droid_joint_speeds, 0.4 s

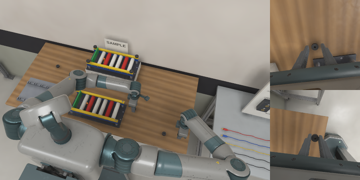R joints 73 85 -98 125 74 -70 -48, 388 -478 936, 0 0 -100, -100 -1 0, 26. L joints 64 -4 -94 74 66 -81 -8, 536 -148 834, 0 0 -100, -100 -1 0, 44. Torso joints 828. Base. Camera -144 -332 2235, 50 13 -86, 28 -96 1

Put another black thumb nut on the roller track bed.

[0.00, 0.00, 0.00, 0.00, 0.00, 0.00, 0.00, 0.87, -0.03, -0.01, -0.01, -0.05, -0.02, 0.03, -0.03, 0.65, 0.000, 0.000, 0.000, 0.000]
